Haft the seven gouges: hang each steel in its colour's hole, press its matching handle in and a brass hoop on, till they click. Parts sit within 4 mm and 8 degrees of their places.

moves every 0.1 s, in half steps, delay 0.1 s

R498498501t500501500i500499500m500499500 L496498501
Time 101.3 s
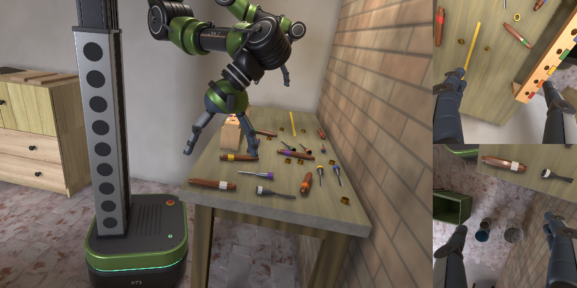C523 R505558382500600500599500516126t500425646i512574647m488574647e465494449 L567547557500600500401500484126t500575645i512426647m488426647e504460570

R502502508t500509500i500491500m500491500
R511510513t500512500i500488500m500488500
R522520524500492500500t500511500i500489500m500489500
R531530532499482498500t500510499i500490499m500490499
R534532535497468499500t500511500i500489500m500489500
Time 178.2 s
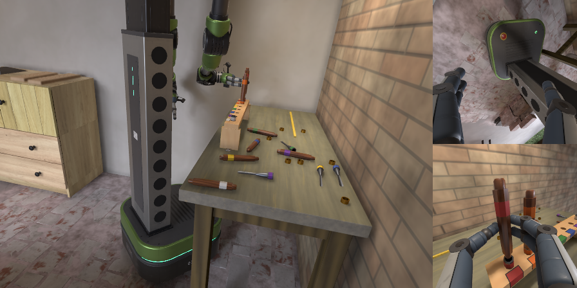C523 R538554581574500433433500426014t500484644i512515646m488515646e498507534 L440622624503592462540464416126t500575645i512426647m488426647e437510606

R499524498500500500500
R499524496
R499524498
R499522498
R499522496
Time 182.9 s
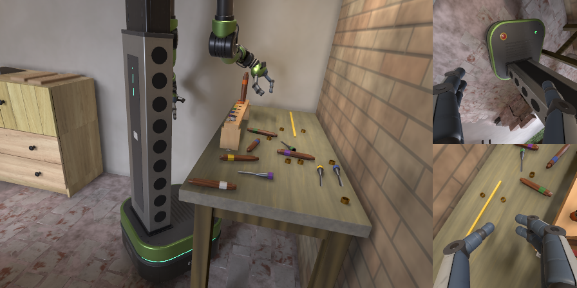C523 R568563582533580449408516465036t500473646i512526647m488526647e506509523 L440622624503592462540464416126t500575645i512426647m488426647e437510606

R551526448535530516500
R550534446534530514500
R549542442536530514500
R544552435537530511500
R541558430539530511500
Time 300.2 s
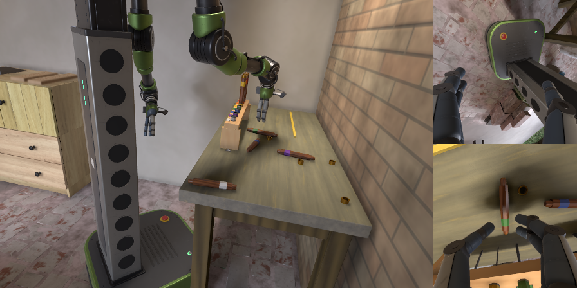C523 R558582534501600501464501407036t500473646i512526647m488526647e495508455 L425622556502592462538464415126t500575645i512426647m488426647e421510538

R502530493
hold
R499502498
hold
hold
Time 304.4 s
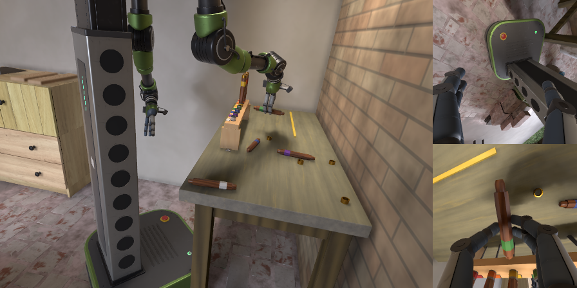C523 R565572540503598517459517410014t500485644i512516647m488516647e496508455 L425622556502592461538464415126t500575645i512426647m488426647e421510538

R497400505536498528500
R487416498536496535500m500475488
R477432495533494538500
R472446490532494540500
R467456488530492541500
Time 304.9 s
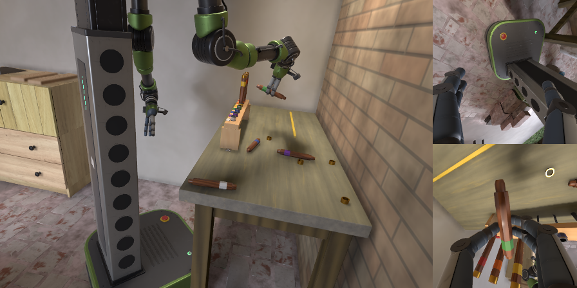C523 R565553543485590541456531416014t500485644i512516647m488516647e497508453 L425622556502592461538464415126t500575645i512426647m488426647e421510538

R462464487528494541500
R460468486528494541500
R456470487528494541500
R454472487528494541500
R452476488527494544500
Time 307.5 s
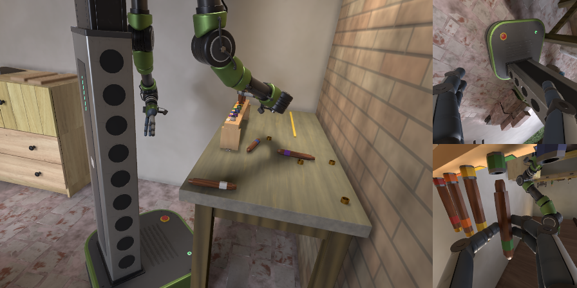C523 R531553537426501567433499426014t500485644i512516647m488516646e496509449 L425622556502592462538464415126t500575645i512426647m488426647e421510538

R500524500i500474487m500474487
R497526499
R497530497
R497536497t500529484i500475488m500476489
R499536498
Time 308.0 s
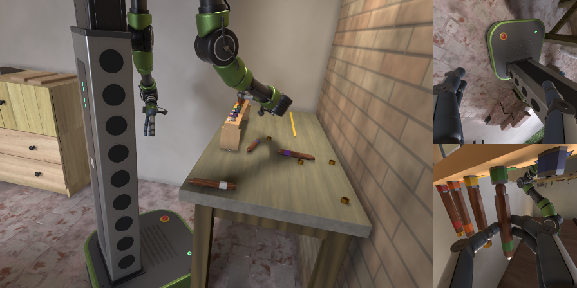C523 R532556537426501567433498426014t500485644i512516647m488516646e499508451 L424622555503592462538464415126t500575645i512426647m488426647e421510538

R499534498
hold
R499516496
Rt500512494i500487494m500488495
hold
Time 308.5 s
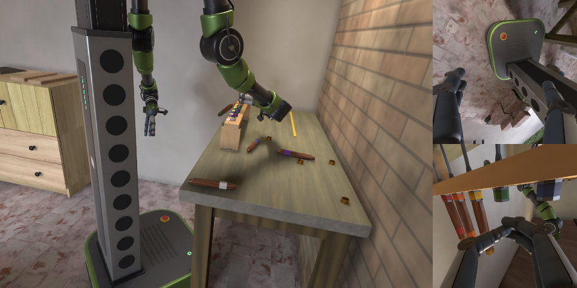C523 R532561537426502567433498426000t500502637i512503641m488503641e502507453 L425622556502592461538464415126t500575645i512426647m488426647e421510538

Rt500489509i500505505m500505505
Rt500490508i500504505m500504505
Rt500493506i500502503m500502503
Rt500497502
Rt500512494i500490495m500490495
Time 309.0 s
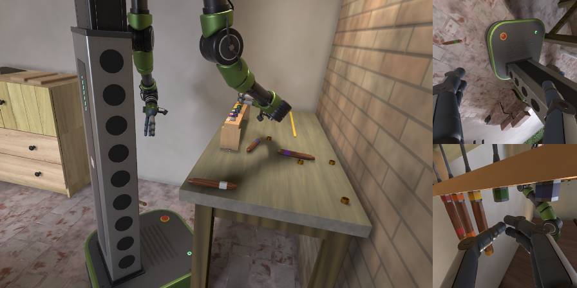C523 R532562537426502567433498426000t500493645i512507647m488507647e502507453 L425622556502592462538464415126t500575645i512426647m488426647e421510538

Rt500523486i500481490m500481490
Rt500525483i500479488m500479488
Rt500517490i500485493m500485493
Rt500509495i500492496m500492496
Rt500502499i500497499m500497499
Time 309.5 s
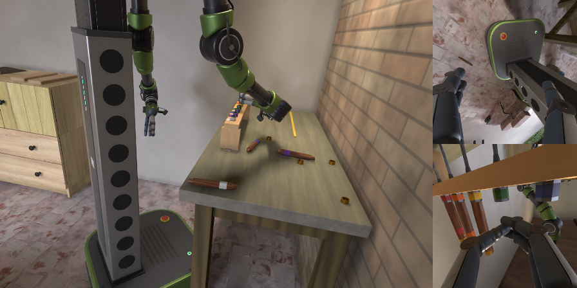C523 R532562537426502567433498426000t500500641i512502644m488502644e502507453 L425622556502592462538464415126t500575645i512426647m488426647e421510538

Rt500497502i500502501m500502501
Rt500495502i500503501m500504501
Ri500503501m500503501
Rt500496501
hold
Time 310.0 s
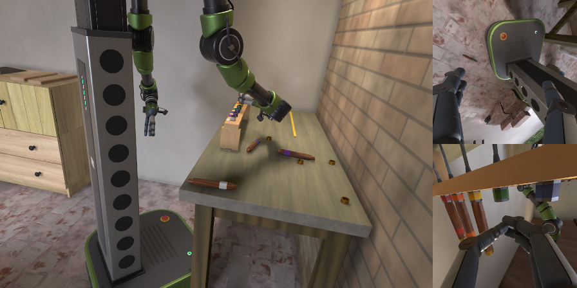C523 R532562537426502567433498426000t500497643i512504645m488505645e502507453 L425622556502592462538464415126t500575645i512426647m488426647e421510538

hold
R506496492t500505497i500496498m500496498 L495494510t500496500i500504500m500504500
R514492485t500517490i500487493m500487493 L492488520500498500500t500488500i500512500m500512500
R518476477502498493500t500525483i500479488m500479488 L488484529505488503500t500488500i500512500m500512500
R514458479506496486500t500520487i500483490m500483490 L489482531510478505500t500489500i500511500m500511500
R491432490510494474500t500507495i500494496m500494496 L490484526515468508500t500489500i500511500m500511500
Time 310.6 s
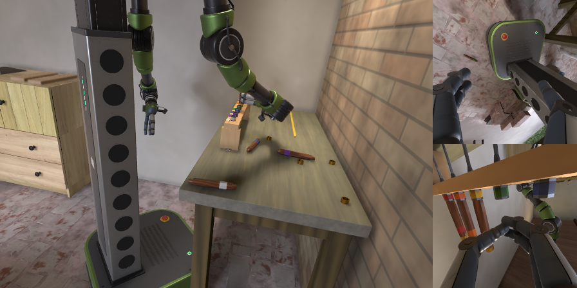C523 R533561536426502567433498426000t500500640i512502644m488502644e502507452 L424620558503592462539464415112t500565646i512437647m488437647e421510538

R467412502514494466500t500486503i500513502m500513502 L490486520518462509500t500489500i500511500m500511500
R444396514518492458500t500472505i500522503m500525503 L491488518520460508500t500489500i500511500m500511500
R435388519520492456500t500471506i500523504m500523504 L490488516520458508500t500489500i500511500m500511500
R430388524520492456500t500481503i500517502m500517502 L493488517520458508500t500489500i500511500m500511500
R433390526520494456500m500507501 L493488517520458510500t500489500i500511500m500511500
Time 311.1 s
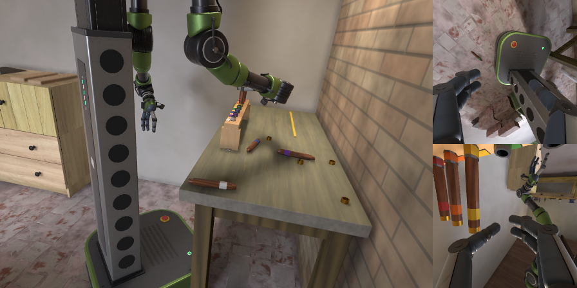C523 R528545536425514564438520424024t500479644i512519646m488520646e489510446 L422618563505596474561476425080t500549646i512452647m488452647e422510530

R434394530520494456500t500498500 L493488517520458510500t500489500i500512500m500512500
R434396531520494456500i500501500 L492490515520458510500t500488500i500512500m500512500
R435398533521494455500t500501501 L493490517520458508500t500495499i500504499m500504499
R435400533521494455500 L493490517520458508500t500485496i500512497m500512497
R436402535522494457500i500499499m500499499 L493488517520458508500t500496499i500503499m500503499
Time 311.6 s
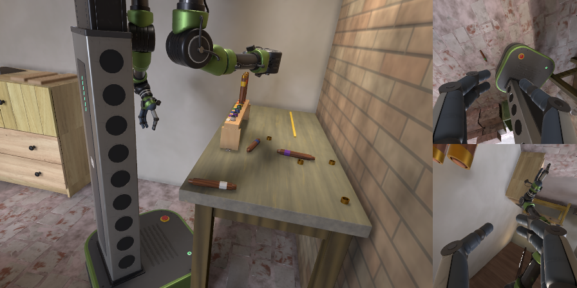C523 R515524542429529564453547425038t500471645i512527647m488527647e479510439 L421616567504599488582490443048t500533646i512468647m488468647e426509520

R434402536520494458500t500501500 L492488520518460509500t500488498i500509499m500509499
R432404538520494456500i500499500 L491486524515470508500t500504502i500498502m500498502
R432404538521494455500 L490486526
R431404541521494455500 L492488521i500496501m500496501
R429404541521494455500
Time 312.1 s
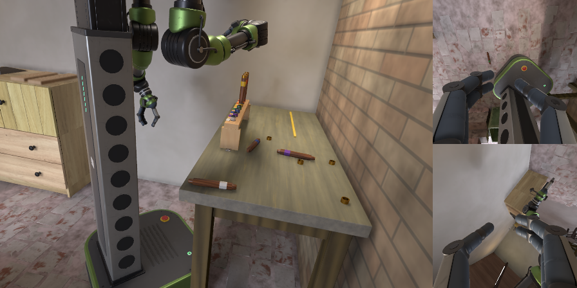C523 R502505550437541566474568432036t500473646i512526647m488526646e478509436 L419613572500600500593500464038t500527645i512473647m488473647e430507514

R426404545520494456500
R424404545518496457500
R425408543516498459500
R429416540514498464500
R443434531510500472500
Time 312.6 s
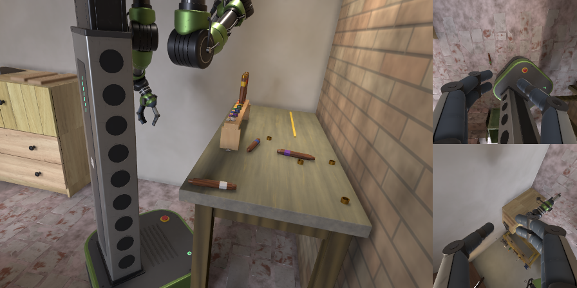C523 R488487559448550569499581441036t500473646i512526647m488526646e482510440 L418613573500600500593500465042t500530646i512471647m488471647e430507514

R459452522507500481500
R475470512
R487484504503500495500
hold
hold
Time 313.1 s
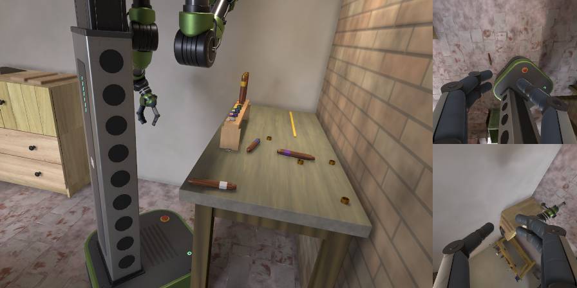C523 R480478564455554572510583445036t500473646i512526647m488526646e484510445 L418613573500600500593500464042t500530646i512471647m488471647e430507514

hold
R499500498
hold
hold
R499500496
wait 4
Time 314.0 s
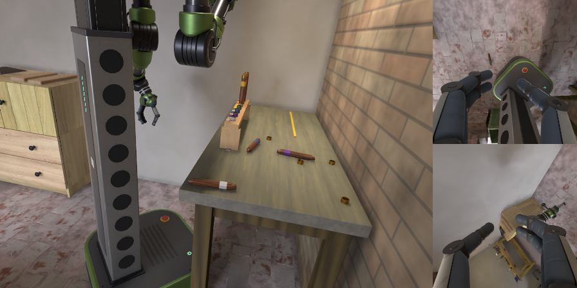C523 R480478563456554572511583445036t500473646i512526647m488526646e484510445 L418613573500600500593500464042t500530646i512471647m488471647e430507514

B496501504
B485505514
B470511529
B457515542
B449517548
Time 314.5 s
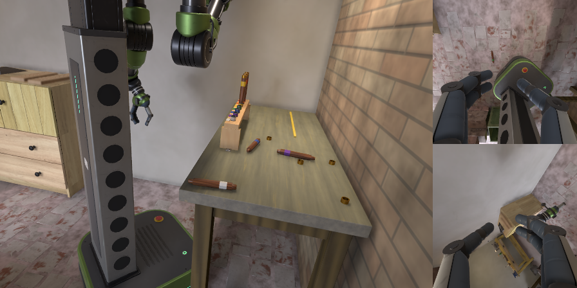C523 R469478564451553569513583445036t500473646i512526647m488526646e479510445 L406613570499600500595501470042t500530646i512471647m488471647e422507512

B448517548
B455516543
B468511532
B484505517
hold
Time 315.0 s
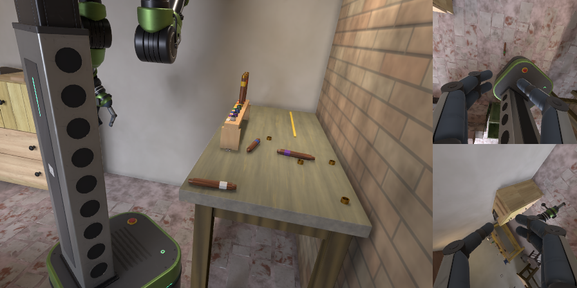C523 R428477559443554562522583448036t500473646i512526647m488526646e460510445 L367613557501600501599499484042t500530646i512471647m488471647e393507502

hold
hold
hold
hold
hold
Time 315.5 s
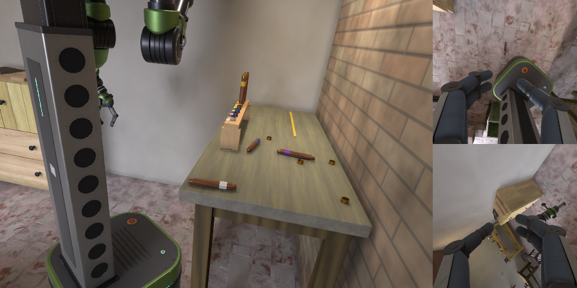C523 R432478560442553561521583448036t500473646i512526647m488526646e459510445 L369613557499600500599501484042t500530646i512471647m488471647e392507502

hold
hold
hold
hold
hold
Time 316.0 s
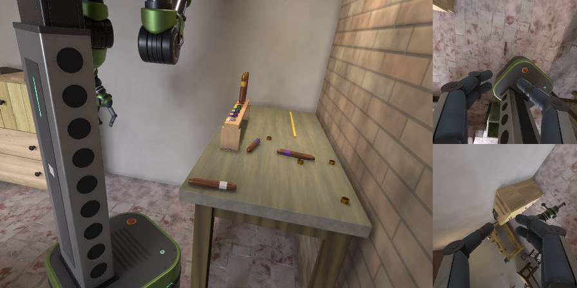C523 R431478560442554561522583448036t500473646i512526647m488526646e459510445 L368613557500600500599500484042t500530646i512471647m488471647e392507502

hold
hold
R499500496 L499502498
R499506498e500508500 L499506498e500508500
R501514497e500516500 L500514500e500516500
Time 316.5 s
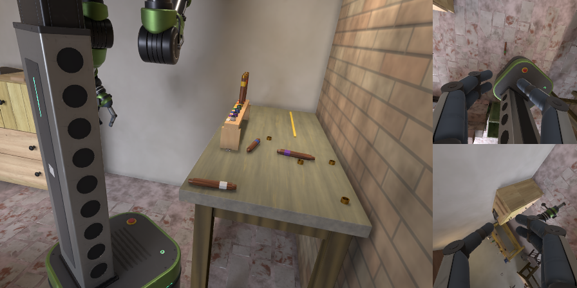C523 R430478560442554561522583448036t500473646i512526647m488526646e459510445 L368613557500600500599500484042t500530646i512471647m488471647e392507502

R499524498e500526500 L500522500e500524500
R499532498e500534500 L499530498e500532500
R499540498e500542500 L499540498e500542500
R499548498e500550500 L499548498e500550500
R499556498e499554498 L499556498e498554501
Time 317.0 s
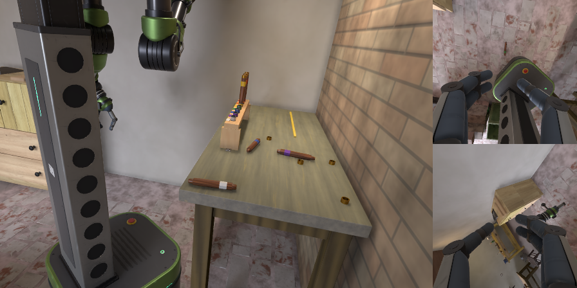C523 R431484560442554561522583448036t500473646i512526647m488526646e459514445 L368619557500600500599500484042t500530646i512471647m488471647e392512502

R499562498e498556494 L500564500e497556505
R499566498e500556494 L500566500e496558506
R499564498e499556496 L500564500e497558503
R499558498e499558498 L499558498e500558500
R499558498e500558500 L499558498e500558500
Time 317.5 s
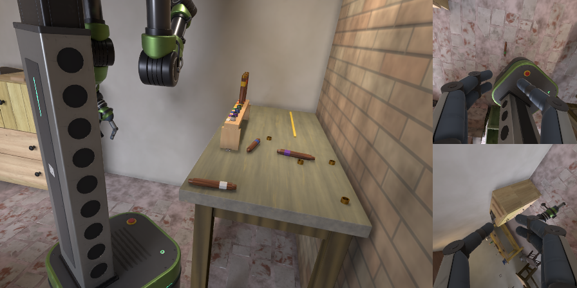C523 R431496560442554561522583448036t500473646i512526647m488526646e459525444 L368631557500600500599500484042t500530646i512471647m488471647e391523503

R499556498e500558500 L499558498e500558500
R499556498e500558500 L499558498e500558500
R499554496e500558500 L499554498e501556497
R499554496e500558500 L499554498e502556499
R499556498e500556500 L499556498e500556500
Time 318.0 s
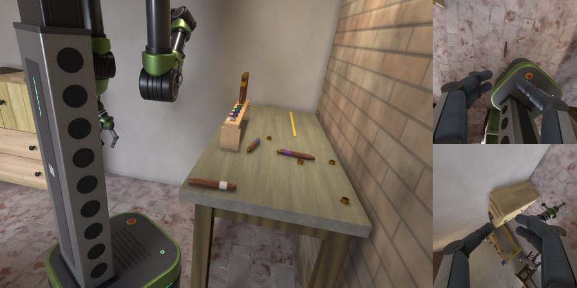C523 R431506560442554561522583448036t500473646i512526647m488526646e459537444 L368642557500600500599500484042t500530646i512471647m488471647e391535503

R499556498e500556500 L500556500e500556500
R499556498e500556500 L500556500e500556500
R499554498e501556502 L500554500e501556497
R499556498e500556500 L499556498e500556500
R499556498e500556500 L499556498e500556500
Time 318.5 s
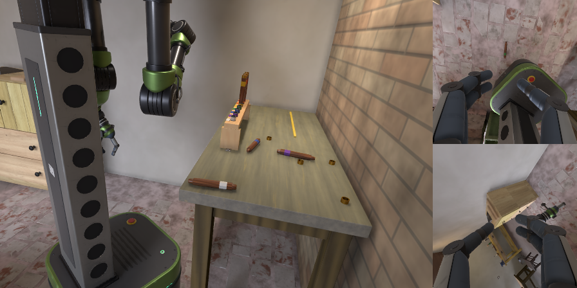C523 R431519560442554561522583448036t500473646i512526647m488526646e459548444 L368654557500600500599500484042t500530646i512471647m488471647e391546503

R499556498e500556500 L499556498e500556500
R499554498e500556500 L500554500e500556500
R499554498e500556500 L500554500e499556498
R499552498e501556502 L500552500e501556497
R499556498e500556500 L499556498e500556500
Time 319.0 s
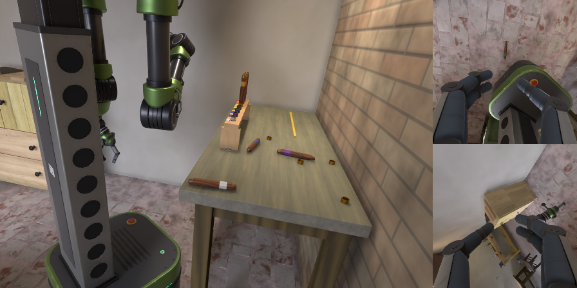C523 R431530560442554561522583448036t500473646i512526647m488526646e459559444 L368665557500600500599500484042t500530646i512471647m488471647e391557503

R499556498e500556500 L499556498e500556500
R499554498e500556500 L499556498e500556500
R499552498e501556502 L500552500e501556497
R499554498e500556500 L500554500e500556500
R499554498e500556500 L502554499e499556498
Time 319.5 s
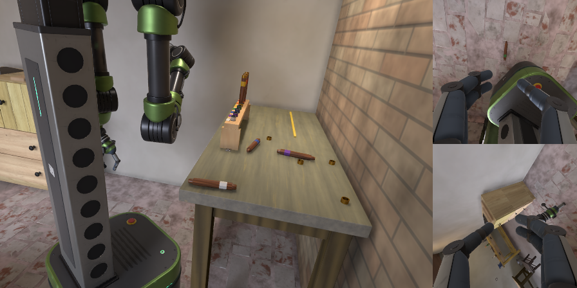C523 R431541560442554561522583448036t500473646i512526647m488526646e459570444 L368676557500600500599500485042t500530646i512471647m488471647e391568503

R499556498e500556500 L499556498e500556500
R499556498e500556500 L499556498e500556500
R499556498e500556500 L499556498e500556500
R499556498e500556500 L500556500e500556500
R499554498e500556500 L500554500e500556500
